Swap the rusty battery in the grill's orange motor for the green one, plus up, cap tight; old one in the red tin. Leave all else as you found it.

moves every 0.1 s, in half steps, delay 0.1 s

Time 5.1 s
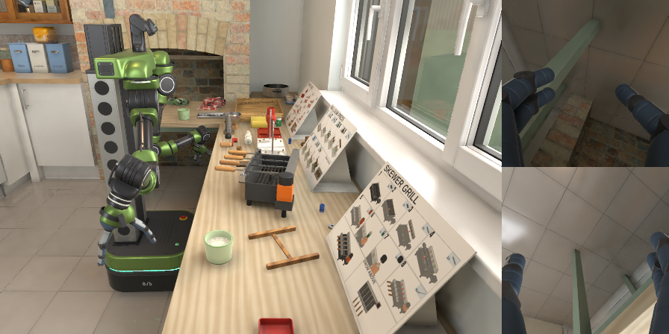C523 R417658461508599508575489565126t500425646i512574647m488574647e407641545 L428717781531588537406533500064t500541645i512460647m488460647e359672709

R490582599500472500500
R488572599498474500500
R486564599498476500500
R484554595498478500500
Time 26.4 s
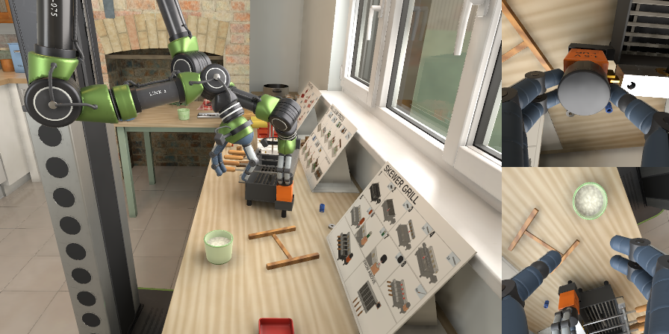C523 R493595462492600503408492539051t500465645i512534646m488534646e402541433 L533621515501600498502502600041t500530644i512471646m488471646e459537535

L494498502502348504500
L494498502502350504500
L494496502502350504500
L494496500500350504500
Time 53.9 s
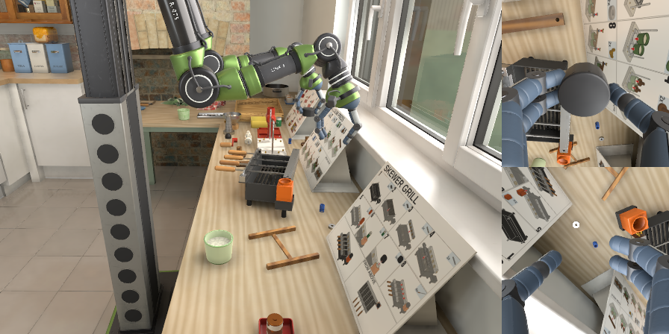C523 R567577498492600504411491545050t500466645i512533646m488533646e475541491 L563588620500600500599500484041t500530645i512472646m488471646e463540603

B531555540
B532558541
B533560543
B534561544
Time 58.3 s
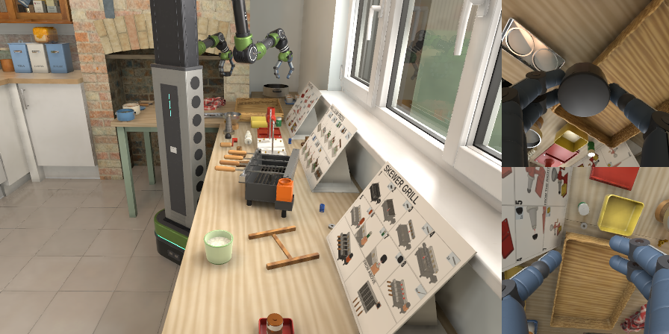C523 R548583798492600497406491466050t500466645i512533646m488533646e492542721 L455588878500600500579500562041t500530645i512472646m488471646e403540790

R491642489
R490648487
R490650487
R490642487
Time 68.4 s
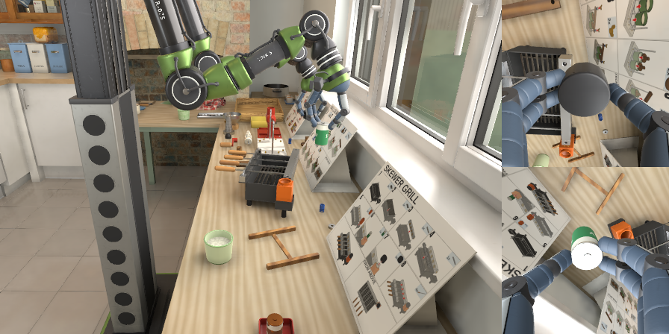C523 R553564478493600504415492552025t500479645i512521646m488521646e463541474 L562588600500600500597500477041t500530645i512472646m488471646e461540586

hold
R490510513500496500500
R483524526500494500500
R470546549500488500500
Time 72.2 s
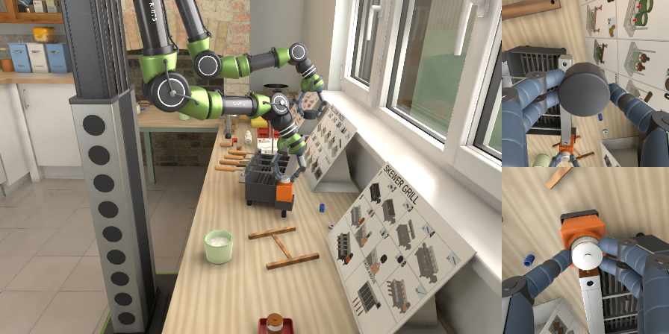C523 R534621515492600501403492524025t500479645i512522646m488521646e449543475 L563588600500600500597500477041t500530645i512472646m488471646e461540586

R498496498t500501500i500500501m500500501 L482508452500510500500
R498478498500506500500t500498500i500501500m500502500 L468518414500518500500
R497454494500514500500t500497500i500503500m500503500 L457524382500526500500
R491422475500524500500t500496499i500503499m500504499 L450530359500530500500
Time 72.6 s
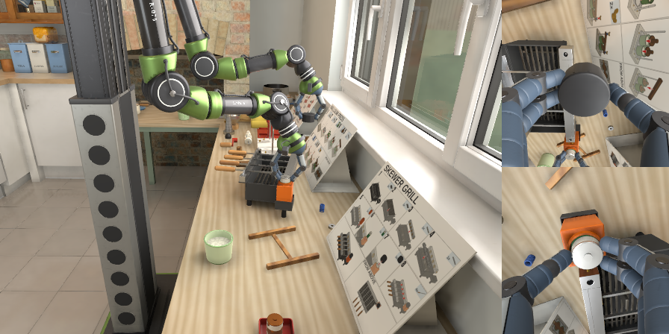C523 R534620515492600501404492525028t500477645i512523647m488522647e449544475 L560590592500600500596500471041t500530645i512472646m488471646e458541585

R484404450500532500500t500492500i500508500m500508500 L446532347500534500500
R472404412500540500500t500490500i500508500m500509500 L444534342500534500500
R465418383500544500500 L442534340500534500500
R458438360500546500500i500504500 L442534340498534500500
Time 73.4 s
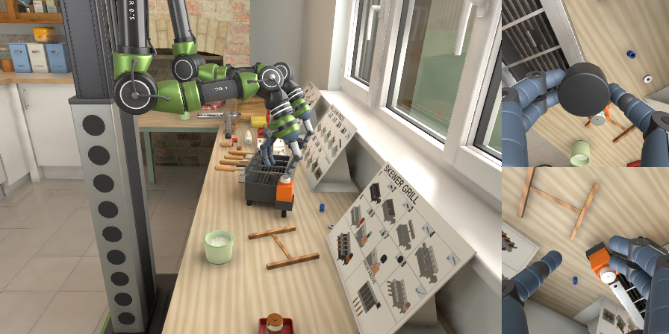C523 R524598479493600506425491566049t500466645i512532646m488532646e430543468 L541602538500600501576500435041t500530645i512472646m488471646e446543578

R452496343498544500500 L450530357498532500500
R453498348498542500500 L457524382498526500500
R456500358498540500500 L468518414498518500500
R465500385498532500500 L480512449
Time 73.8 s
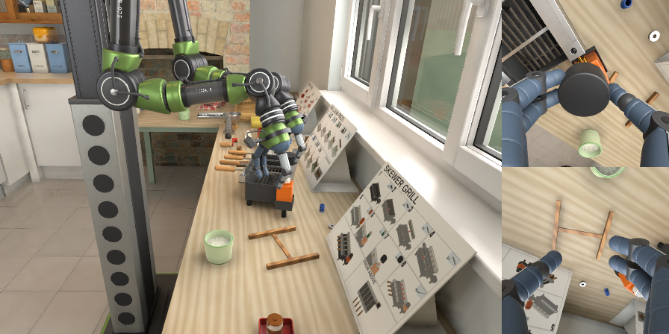C523 R516597455495600508443491582049t500466645i512533646m488532646e423542473 L534606518500600501566500424041t500530645i512472646m488471646e448543574

R472500416498524502500 L491504477498506500500
R484500450
hold
R495498491498502500500
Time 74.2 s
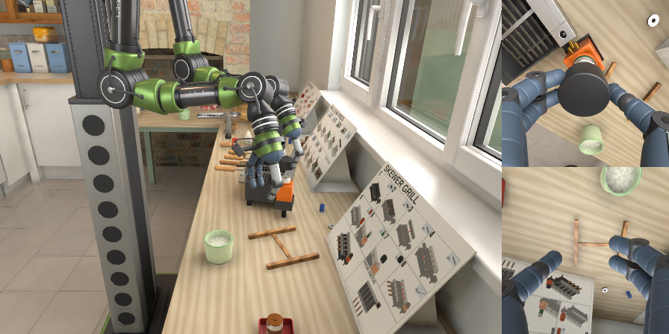C523 R513597444495600508452491587049t500466645i512533646m488532646e423542476 L533607515500600500564500423041t500530645i512472646m488471646e448543573

R496498498
hold
hold
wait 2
R498500502 L498500504
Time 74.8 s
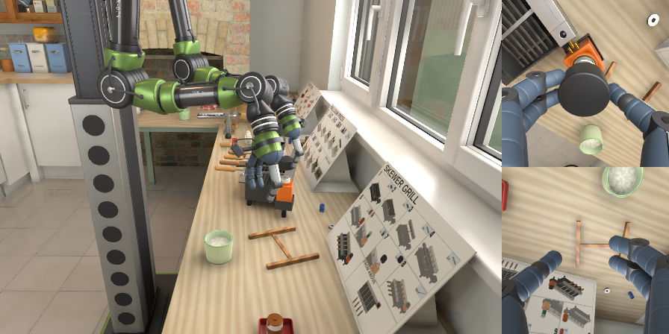C523 R513597443496600508452491587049t500466645i512533646m488532646e423542476 L533607515500600500564500423041t500530645i512472646m488471646e448543573

hold
hold
hold
R498498502 L498516502
L498534502
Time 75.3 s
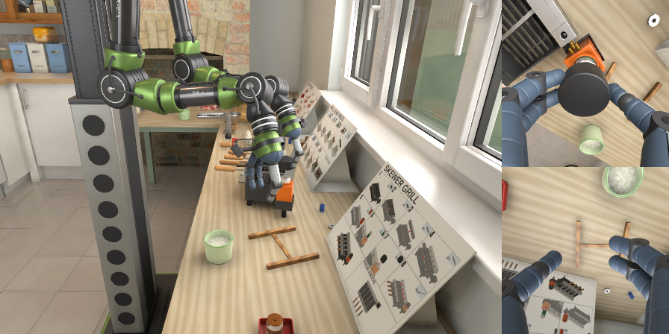C523 R513597443496600508452491587049t500466645i512533646m488532646e423542476 L533607515500600500564500423041t500530645i512472646m488471646e448543574

L498548502
L498550502
L498544502
L498536502
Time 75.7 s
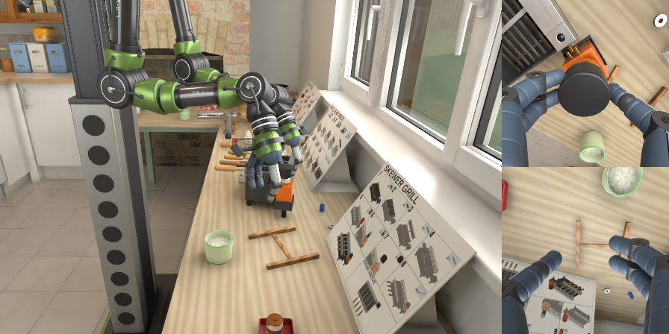C523 R513597443496600508452491587049t500466645i512533646m488532646e423542476 L533615515500600500564500423041t500530645i512472646m488471646e449543573

L498528502
L498522500
hold
L498506500
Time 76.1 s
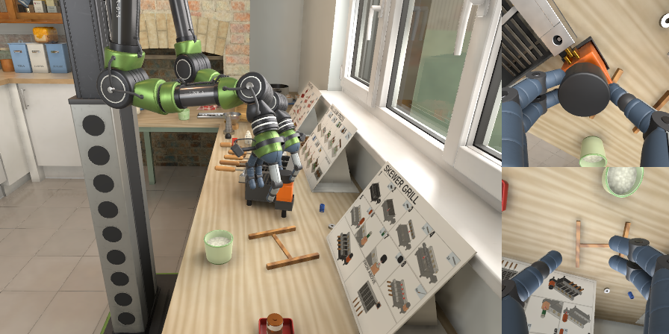C523 R513597443496600508452491587049t500466645i512533646m488532646e423542476 L533619515500600500564500423041t500530645i512472646m488471646e450542572

hold
hold
L496502500500526500500
L496502500502556500500
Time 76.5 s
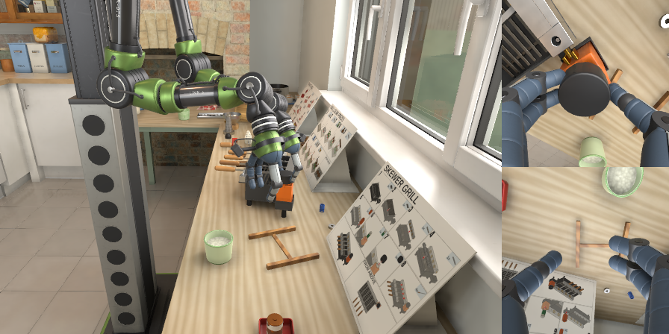C523 R513597444496600508452491587049t500466645i512533646m488532646e423542476 L533620515500600500563500422041t500530645i512472646m488471646e450542572

L496502502502594500500
L496502502500622500500
L494502499498640502500
L494502499498650502500
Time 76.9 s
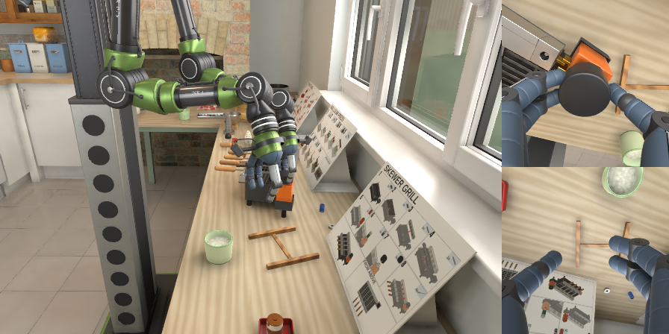C523 R513597443496600508452491587049t500466645i512533646m488532646e423542476 L533620515500600501508501400041t500530645i512472646m488471646e457541570

L494502499498652502500
L494502501498652502500
L492502501500652502500
L492502501500652504500
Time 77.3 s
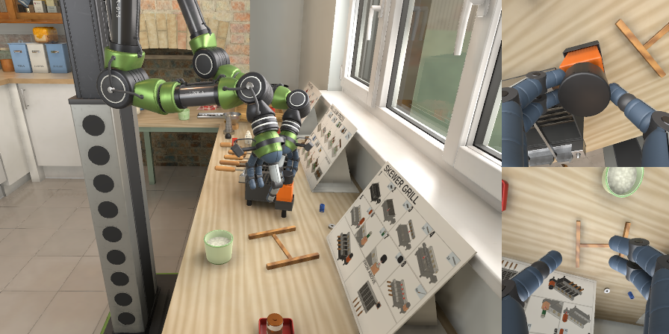C523 R513597443496600508452491587049t500466645i512533646m488532646e423542476 L533620515502600500431501427041t500530645i512472646m488471646e471535564

L492502503502652504500
L492502503502652504500
L492502503502652502500t500474491i500522492m500521494
L493502505502652502500
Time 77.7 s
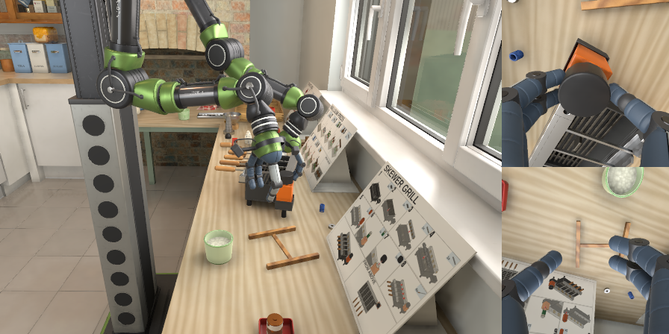C523 R513597443496600508452491587049t500466645i512533646m488532646e423542476 L533620515501600500400501502041t500530645i512472646m488471646e482527554

L493502505502652502500
L493500505502652502500
L495500505502652502500
L495502505502652500500
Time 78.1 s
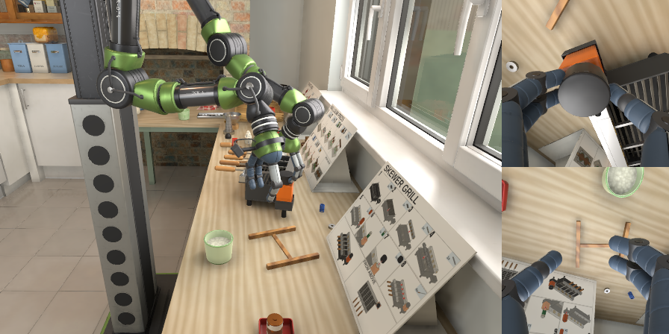C523 R513597443496600508452491587049t500466645i512533646m488532646e423542476 L533620515501600499435501576041t500530645i512472646m488471646e481525548

L496502504502654500500
L496502504502654500500
L498502504502652498500
L498502504502652498500
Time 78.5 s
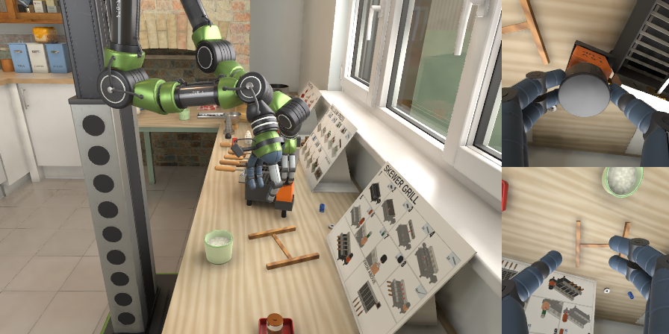C523 R513597443496600508452491587049t500466645i512533646m488532646e423542476 L533620515500600499513501599041t500530645i512472646m488471646e470532551

L498502504502652498500
L498502504502652498500
L496502504502652498500
L496502502500652498500
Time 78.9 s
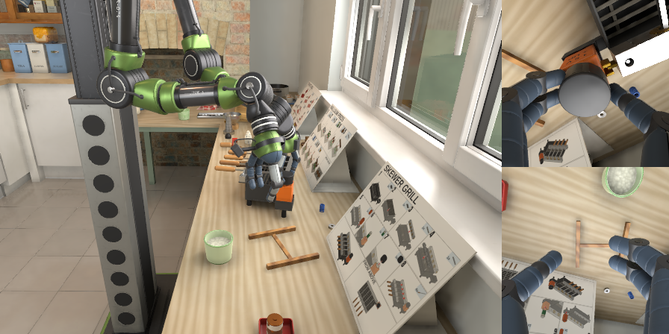C523 R513597443496600508452491587049t500466645i512533646m488532646e423542476 L533620515499600500582501557041t500530645i512472646m488471646e458539561

L496500502500646498500
L496502502498636498500t500475492i500520493m500519495
L498500502498608496500t500488497i500510497m500509498
L498500502498568496500t500501500i500499500m500499500
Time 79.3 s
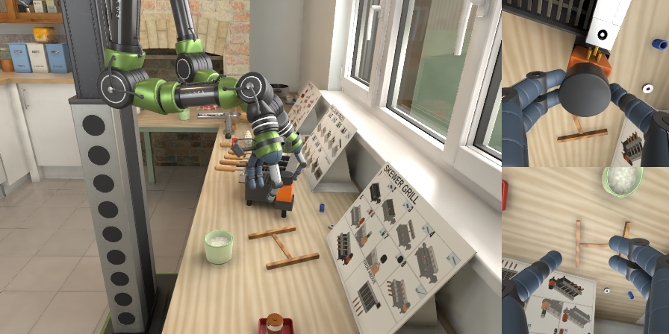C523 R513597444496600508452491587049t500466645i512533646m488532646e423542476 L533620515499600501599501485042t500531645i512472646m488471646e451542569

L498502502498510498500t500501500i500498500m500498500
L496500502500452500500t500502500i500497500m500497500
L496500502500406500500t500503500i500496500m500496500
L498500502500378500500t500502500m500497500
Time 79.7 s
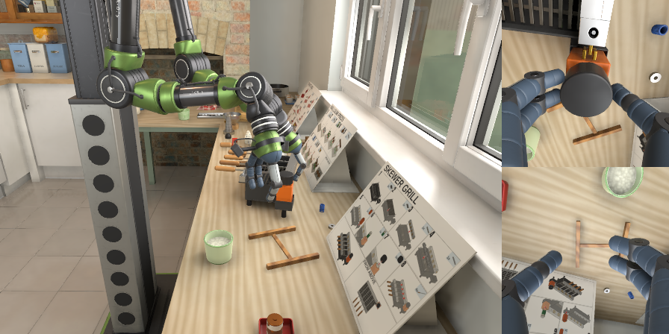C523 R513597443496600508452491587049t500466645i512533646m488532646e423542476 L533621515499600500600501496049t500535645i512469646m488469646e451542569

L500500504500362498500
L502496502500354498500
L500496500502350498500
L500496500502348498500
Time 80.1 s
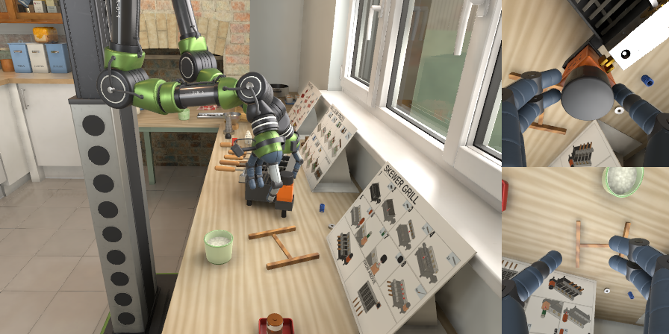C523 R513597443496600508452491587049t500466645i512533646m488532646e423542476 L533621516499600499580502560052t500536645i512468646m488467646e456540563

L498496502504350498500i500499500
L498496502504350500500i500498501m500499501
L498496502502350500500
L498496502502350502500m500499501
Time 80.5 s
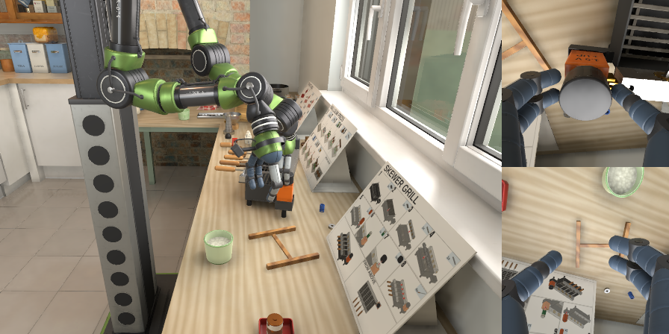C523 R513597443496600508452491587049t500466645i512533646m488532646e423542476 L533621515500600499509501600052t500536645i512466646m488466646e469533552

L496496502502350502500m500499500
L498496504502350502500
L498496504502350502500
L498496502500350500500
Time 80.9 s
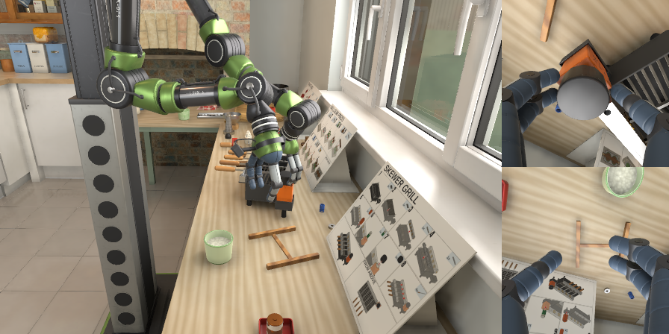C523 R513597443496600508452491587049t500466645i512533646m488532646e423542476 L532621515500600500432501573053t500536645i512465647m488465647e481525547

L498496502500364502500t500495500i500505500m500505500
L496498504500404502500
L496498502500446502500t500495500i500505500m500501500
L496498502t500495500i500505500m500499500
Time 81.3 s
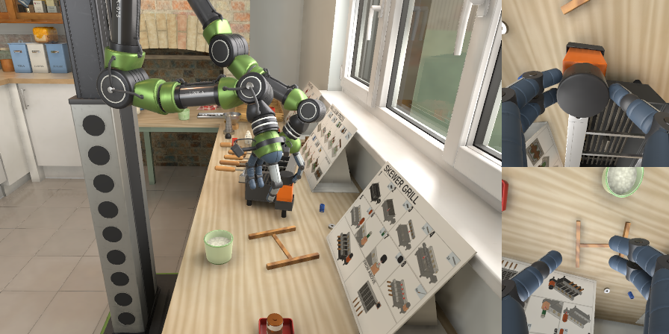C523 R513597443496600508452491587049t500466645i512533646m488532646e423542476 L532621515500600500401500511046t500532645i512469647m488467647e484525552

Lt500495500i500501500
Lt500494499i500506499m500507499
Lt500484495i500515496m500515497
Lt500476490i500523493m500523494
Lt500475490i500523493
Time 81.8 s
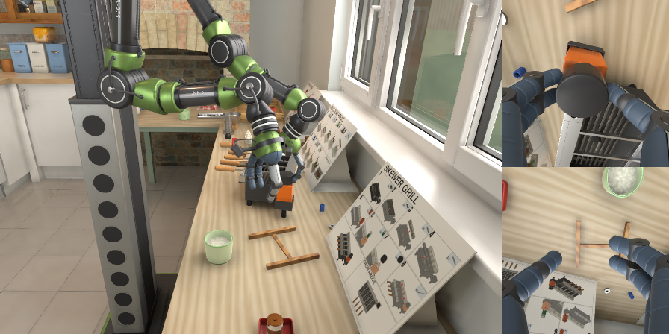C523 R513597443496600508452491587049t500466645i512533646m488532646e423542476 L532621515500600500400500508044t500529645i512469647m488467647e484526553

L498498504500532500500t500475491i500524493m500523494
L498498504500578500500
L498498502500618500500
L498498502500640500500
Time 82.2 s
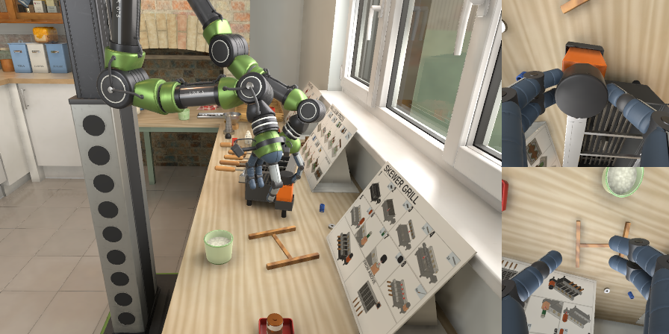C523 R513597443496600508452491587049t500466645i512533646m488532646e423542476 L532621515500600500405500531042t500528644i512470646m488468646e484524550

L498498502500648500500
L498498504500650500500
L498498504502650500500
L498498504502650500500
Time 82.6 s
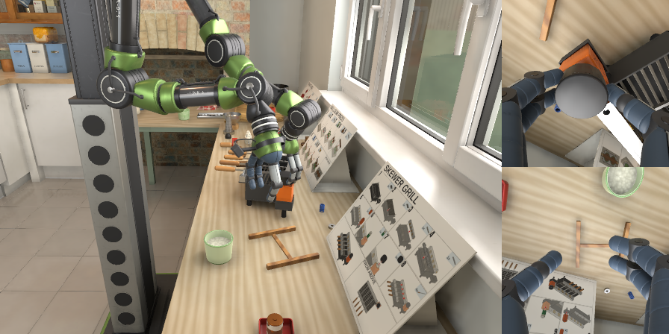C523 R513597443496600508452491587049t500466645i512533646m488532646e423542476 L533621515500600499448501585042t500528644i512470646m488468646e480526548

L498498502502650500500
L498498502500650498500
L498498502500652498500
L498498502498652498500
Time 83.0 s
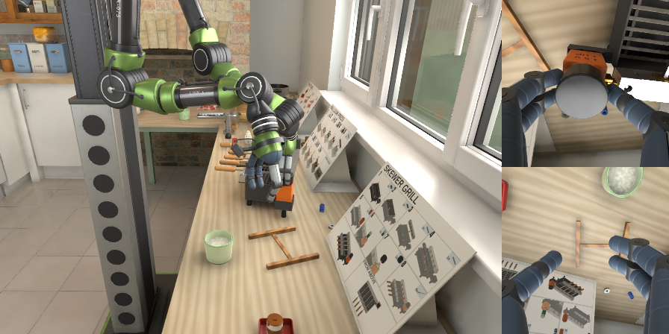C523 R513597443496600508452491587049t500466645i512533646m488532646e423542476 L533621516499600500528500596041t500528644i512470646m488468646e468533552

L498498500498652498500
L498498500498650498500
L498498500498646498500
L496500500498638498500
